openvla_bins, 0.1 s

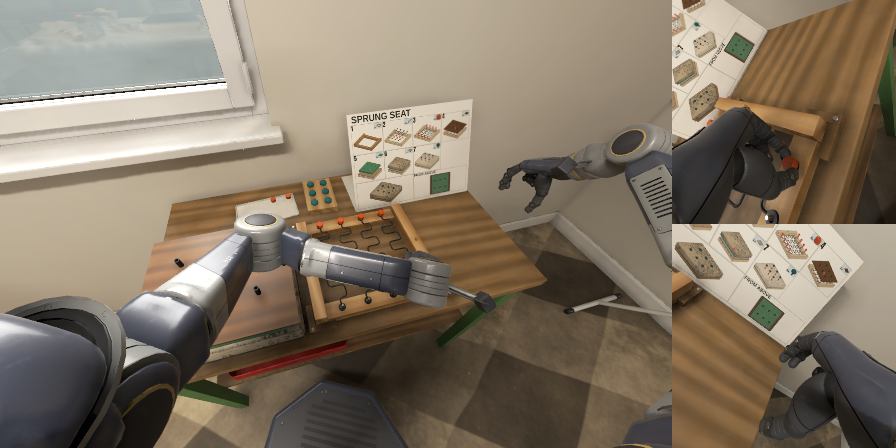R 467 -73 633, 0 64 76, -25 -74 62, 72, tips 15 3 125, 23 90 126, 6 91 126, -10 40 66, -21 39 60. L 208 151 612, 0 64 77, -43 69 -58, 4, tips 15 -33 124, 16 -61 126, 6 -44 73, -10 -40 64, -21 -39 58. Base. Head 11 50. Camera 611, 0 -64 -77

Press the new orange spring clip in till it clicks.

128 128 128 128 128 128 193 128 128 128 128 128 128 128 128 128 128 128 128 128 128 128 128 127 127 128 128 128 0 128 127 128 128 128 128 128 128 127 128 128 127 128 128 128 128 128 128 128 128
